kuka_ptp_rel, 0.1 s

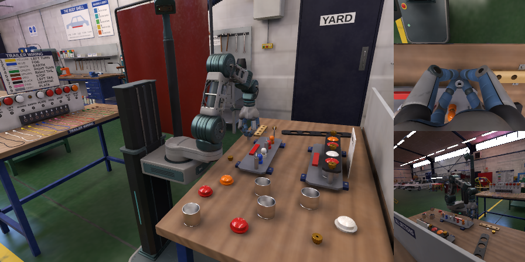R joints 4 -85 16 108 0 56 36, 286 348 53, 0 0 -100, 71 71 0, 11, tips 0 -15 156, 15 0 156, 0 15 156, -15 0 156. Torso joints 540. Base. Camera 642 -802 524, -48 80 -35, 87 49 -7

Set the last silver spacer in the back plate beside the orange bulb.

PTP_REL {A1 -0.44, A2 2.56, A3 0.02, A4 -2.89, A5 0.02, A6 2.87, A7 -2.13}
GRIP(0.0)
